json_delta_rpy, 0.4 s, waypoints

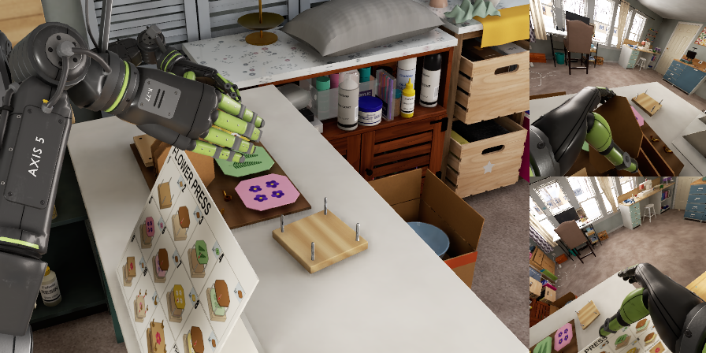R 412 -239 479, 38 68 -63, 82 -56 -11, 96, tips 15 -12 123, 21 106 124, 4 106 125, -13 107 122, -28 104 102. L 449 385 173, 3 -80 -60, -99 4 -11, 96, tips 15 25 115, 22 -112 121, 4 -111 123, -12 -115 116, -28 -104 103. Base. Camera 357 -999 870, 13 83 -54, 98 -17 -4

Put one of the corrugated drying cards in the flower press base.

{"right": {"position": {"x": -0.2, "y": -0.3, "z": 0.1}, "rotation": {"roll": 0.1, "pitch": -0.1, "yaw": 0.1}}, "left": {"position": {"x": 71.5, "y": -54.1, "z": 6.6}, "rotation": {"roll": 10.2, "pitch": -4.4, "yaw": -11.5}, "thumb": {"thumb_x": -0.2, "thumb_y": -1.5, "thumb_z": 0.5}, "index": {"index_x": 0.0, "index_y": 5.5, "index_z": 1.9}, "middle": {"middle_x": -0.1, "middle_y": 0.4, "middle_z": -0.2}, "ring": {"ring_x": 0.0, "ring_y": 0.1, "ring_z": 0.6}, "little": {"little_x": 0.0, "little_y": -0.1, "little_z": 0.3}}, "base": {"forward": 0.1, "left": 0.1, "turn_left": 0.0}}
